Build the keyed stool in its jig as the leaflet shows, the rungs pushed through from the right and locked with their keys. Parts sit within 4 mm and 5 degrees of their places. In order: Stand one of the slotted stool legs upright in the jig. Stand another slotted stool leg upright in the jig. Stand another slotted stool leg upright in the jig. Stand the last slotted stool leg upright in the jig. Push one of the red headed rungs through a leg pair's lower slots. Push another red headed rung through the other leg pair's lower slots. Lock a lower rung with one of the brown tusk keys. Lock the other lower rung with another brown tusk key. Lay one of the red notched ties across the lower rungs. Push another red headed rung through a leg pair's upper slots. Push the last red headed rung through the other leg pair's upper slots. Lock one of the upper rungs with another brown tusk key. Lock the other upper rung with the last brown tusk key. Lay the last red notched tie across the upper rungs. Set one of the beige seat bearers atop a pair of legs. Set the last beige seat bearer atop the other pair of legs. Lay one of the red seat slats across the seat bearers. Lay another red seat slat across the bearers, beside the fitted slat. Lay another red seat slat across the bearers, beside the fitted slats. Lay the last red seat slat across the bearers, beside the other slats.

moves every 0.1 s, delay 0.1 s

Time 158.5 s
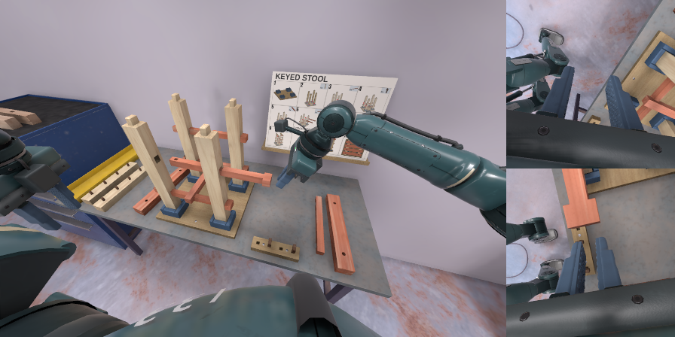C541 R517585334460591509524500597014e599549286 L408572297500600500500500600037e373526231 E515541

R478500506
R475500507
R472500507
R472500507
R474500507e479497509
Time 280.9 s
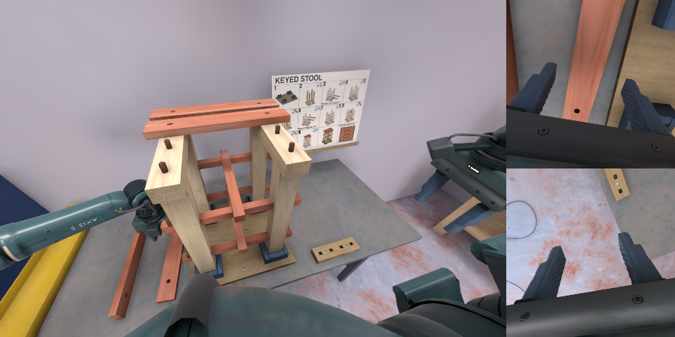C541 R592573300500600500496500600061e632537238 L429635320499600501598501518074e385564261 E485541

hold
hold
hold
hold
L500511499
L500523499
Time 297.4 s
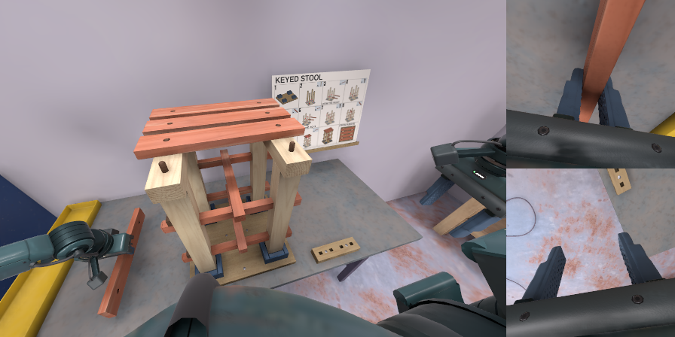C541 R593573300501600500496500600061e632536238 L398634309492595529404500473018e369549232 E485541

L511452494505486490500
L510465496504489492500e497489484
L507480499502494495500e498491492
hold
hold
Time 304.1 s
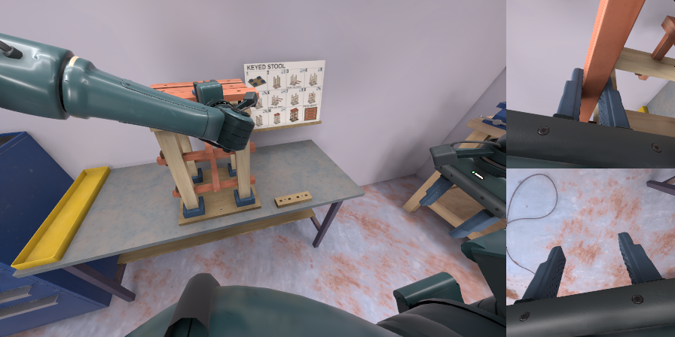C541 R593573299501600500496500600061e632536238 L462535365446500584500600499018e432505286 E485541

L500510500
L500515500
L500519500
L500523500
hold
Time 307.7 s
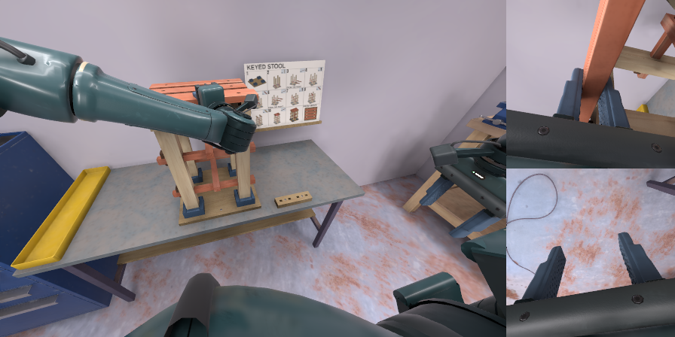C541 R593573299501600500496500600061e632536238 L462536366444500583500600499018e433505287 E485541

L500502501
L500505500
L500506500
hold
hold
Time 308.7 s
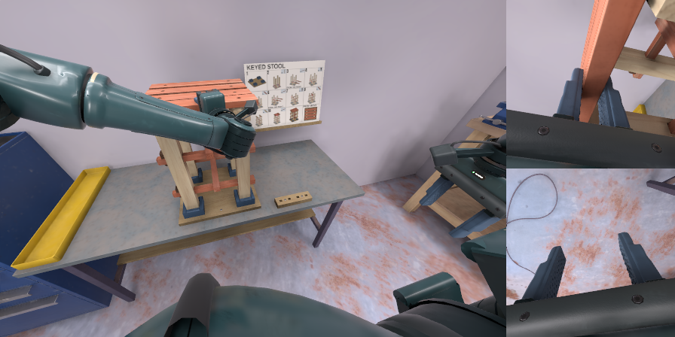C541 R593573299501600500496500600061e632536238 L462540366444500583499600500018e433508288 E485541

L500506499
hold
hold
L499503499
L500501499499500499510
L500501499499500499509
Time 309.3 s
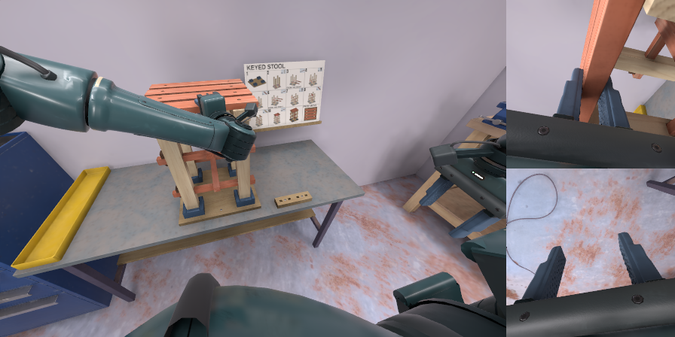C541 R593573299501600500496500600061e632536238 L462541366444500583499600500024e433508288 E485541

hold
hold
hold
hold
L508500488e511489496
L515500475e517482493
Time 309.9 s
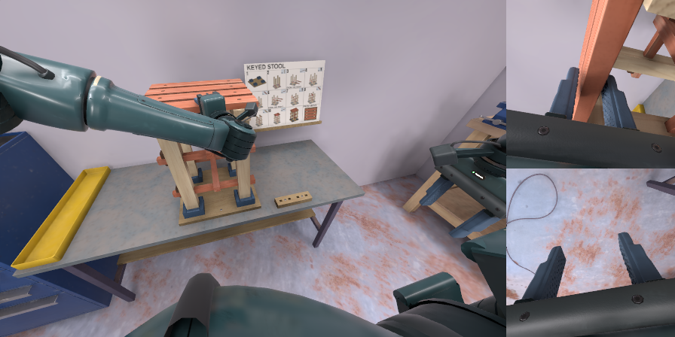C541 R593573299501600500496500600061e632536238 L463541364444500583500600500027e435506288 E485541

L515501465499500494500e513478490
L506503461498499486540e501477487
L490505459496498477540e477482486
L476507458495496470540e454490484
L465509458494494467540e445489477
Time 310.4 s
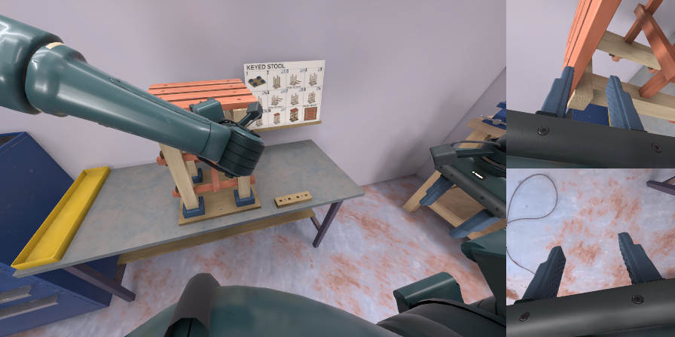C541 R593573299501600500496500600061e632536238 L462543344446520582529596496046e429497281 E485541

L462510457493492468540e442493472
L461510456493490469540e439502470
L460511456493488470540e438511468
L459512456493485470537e440515464
L460513457492484472500e444519460
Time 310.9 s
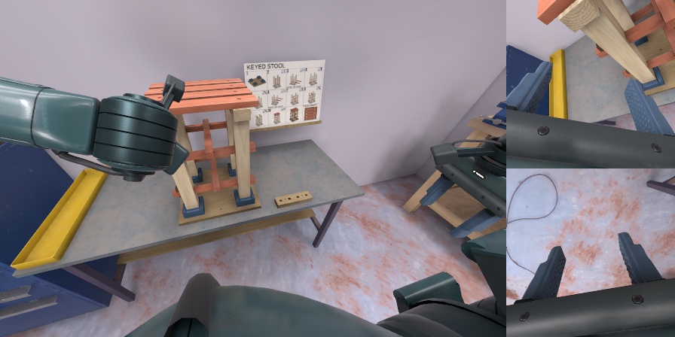C541 R593573299501600500496500600061e632536238 L443548321454556569576565498091e398498264 E485541

L461513457492482473500e449522456
L460513456492480474500e454526451
L459514455492478475500e458529446
L460514456492477477500e465531444
L461513455492475478500
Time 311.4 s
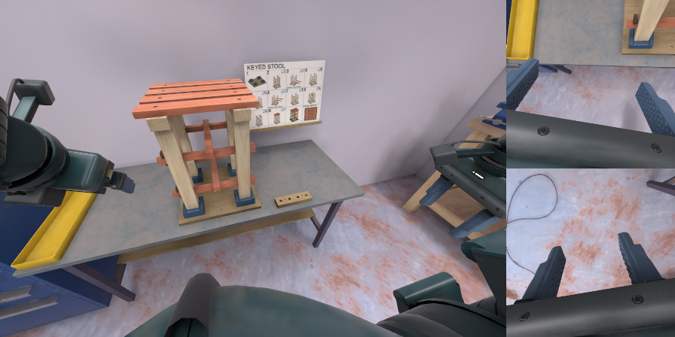C541 R593573299501600500496500600061e632536238 L423556298466582546594526522110e375512238 E485541

L462514455491474479500
L462514455491473481500
L462515454490471482500
L463515454490471484500
L464515453490470485500
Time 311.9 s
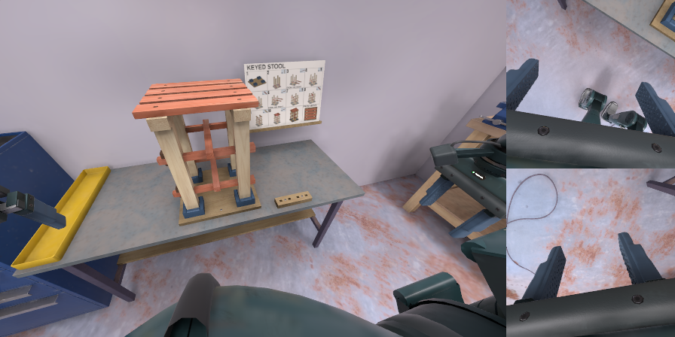C541 R593573299501600500496500600061e632536238 L404563275482596520578501563110e369532208 E485541

L465515452490469486500
L467515452490469488500
L470514454491474491500
L474513455494480493500e521521455
L481511459497487496500e524511454
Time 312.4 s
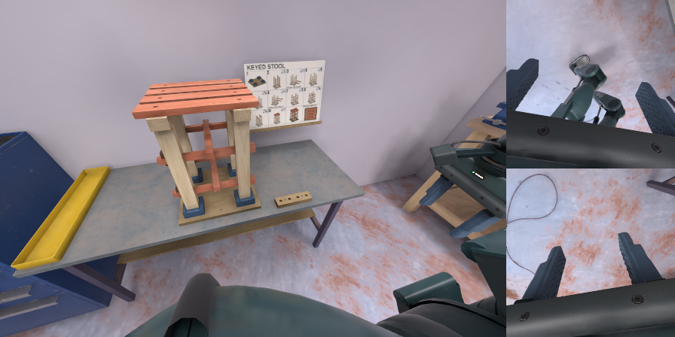C541 R593573299501600500496500600061e632536238 L389570251498600502541499591110e376549184 E485541

L488508463499492498500e525506459
L494504476e518504472
L497501490
hold
hold
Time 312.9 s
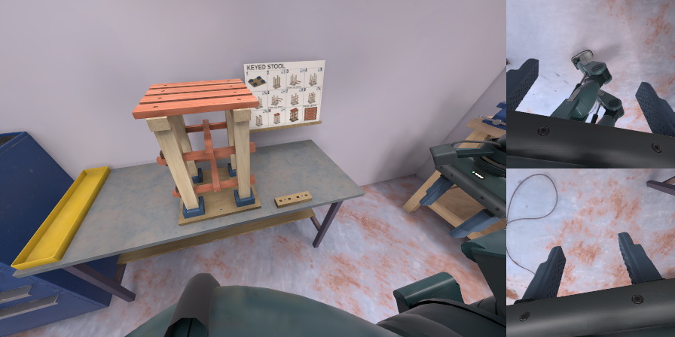C541 R593573299501600500496500600061e632536238 L386572240500600501535499594110e384550172 E485541

hold
hold
hold
hold
hold
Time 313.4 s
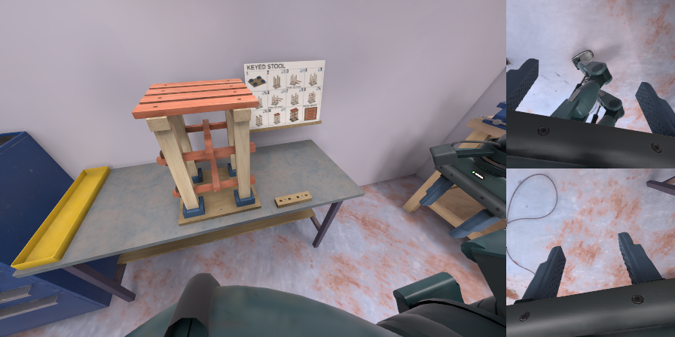C541 R593573299501600500496500600061e632536238 L386572240500600501535499594110e384550173 E485541

hold
hold
hold
hold
hold
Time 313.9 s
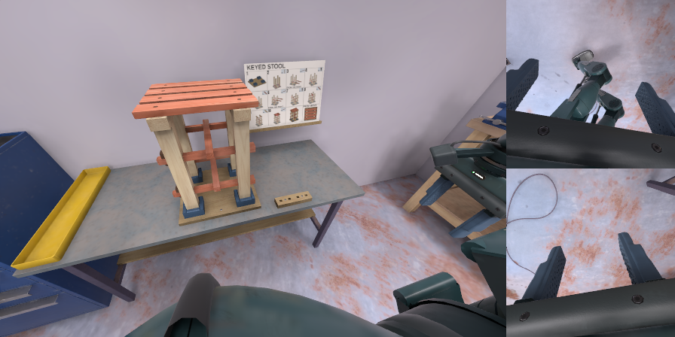C541 R593573299501600500496500600061e632536238 L386572240500600501535499594110e384550173 E485541

done
